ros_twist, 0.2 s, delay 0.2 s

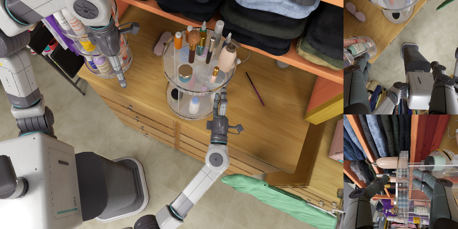R 730 145 352, 36 93 10, 4 9 -99, 50, tips 0 -34 145, 12 33 146, -12 33 146. L 415 264 523, 0 0 -100, 0 -100 0, 126, tips 0 75 145, 12 -74 147, -12 -74 147. Camera 490 -123 1086, 6 31 -95, 97 -25 -2

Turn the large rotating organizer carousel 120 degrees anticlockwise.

right_twist: {linear: {x: -0.036, y: -0.124, z: 0.003}, angular: {x: 0.00, y: 0.00, z: 0.00}}
right_gripper: {position: 0.050}
right_thumb: {thumb_x: 0.000, thumb_y: 0.000, thumb_z: 0.000}
right_index: {index_x: 0.000, index_y: 0.000, index_z: 0.000}
right_middle: {middle_x: 0.000, middle_y: 0.000, middle_z: 0.000}
left_twist: {linear: {x: -0.001, y: -0.003, z: 0.001}, angular: {x: 0.00, y: 0.00, z: 0.00}}
left_gripper: {position: 0.126}
left_thumb: {thumb_x: 0.000, thumb_y: 0.000, thumb_z: 0.000}
left_index: {index_x: 0.000, index_y: 0.000, index_z: 0.000}
left_middle: {middle_x: 0.000, middle_y: 0.000, middle_z: 0.000}
